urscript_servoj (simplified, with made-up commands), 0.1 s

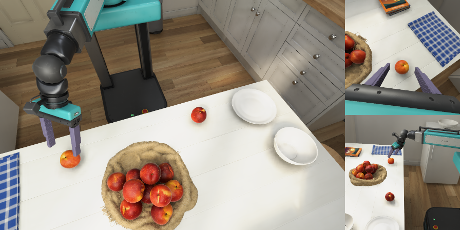R joints 23 86 42 -8 -59 18, 663 -294 104, 36 -28 -89, -62 -79 -1, 88. Torso joints 626. Camera 1019 -49 695, -51 20 -84, 34 94 2
servoj([0.4018, 1.4924, 0.042, -0.1346, -1.0317, 0.3068])
rq_move(80)
set_torso([0.626])

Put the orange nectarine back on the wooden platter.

servoj([0.4026, 1.4800, 0.044, -0.1352, -1.0195, 0.3077])
rq_move(86)
